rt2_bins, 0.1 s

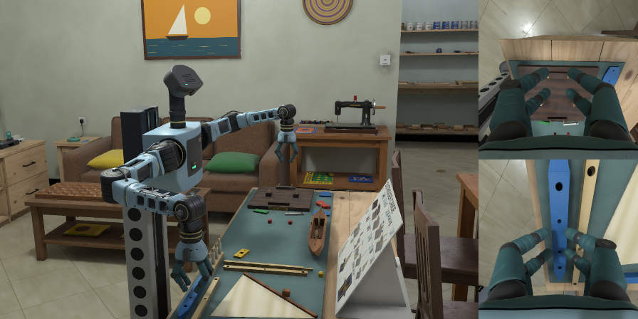R 298 -642 44, 0 0 -100, 100 -1 0, 20, tips 19 -20 129, 19 16 129, -19 16 129, -19 -17 129. L 431 412 159, 0 0 -100, 100 1 0, 26, tips 19 21 131, 19 -21 132, -19 -20 131, -19 21 131. Base. Camera 694 -1833 687, -21 95 -23, 98 21 -2

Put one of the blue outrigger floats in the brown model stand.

0 128 128 125 128 128 128 190 128 122 131 128 137 131 128 137 131 128 119 131 128 128 128 128 128 128 195 128 128 128 128 128 128 128 128 128 128 128 128 128 128 128
